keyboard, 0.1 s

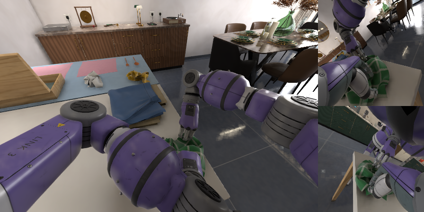R 119 426 293, -2 100 -7, -25 -7 -97, 0, tips 14 46 121, 17 58 125, 4 55 123, -13 53 122. L 93 425 148, 1 100 8, -18 8 -98, 37, tips 15 -21 124, 21 -73 126, 4 -73 125, -13 -74 122. Base. Head 4 42. Camera 1258, 0 67 74, 100 0 0

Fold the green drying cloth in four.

L> z6 thumb 0 -3 0 index 0 2 0 middle 0 3 0 ring 0 2 0
